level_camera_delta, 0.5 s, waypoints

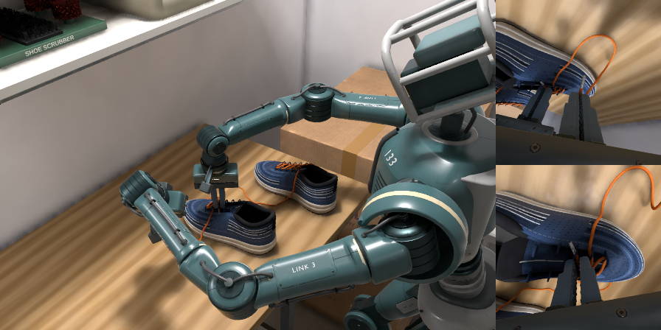R -101 819 995, 1 100 10, -100 1 -1, 7. L -196 766 896, 21 80 56, -97 10 22, 2. Base. Camera 919, -2 57 82, 100 3 0

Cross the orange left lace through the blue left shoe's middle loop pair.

R498486506522488501502 L500500500500500500498 B500500500
